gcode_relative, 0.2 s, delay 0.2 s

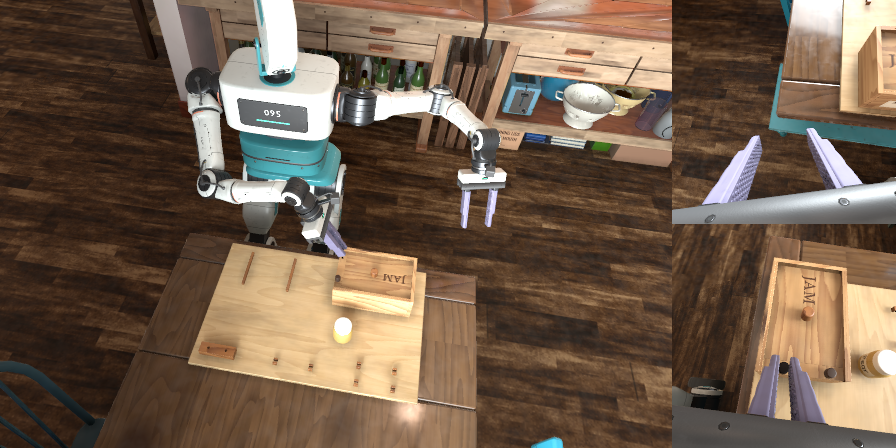R 388 249 146, 1 50 -87, 100 -2 0, 14. L 230 637 172, 42 11 -90, 26 -97 0, 64. Base. Camera 1217 353 1325, -61 -9 -79, -17 98 2

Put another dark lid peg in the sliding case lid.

T1 G91 G1 X-0.6 Y0.5 Z-0.4 A-0.1 B0.0 C0.5 S0.0
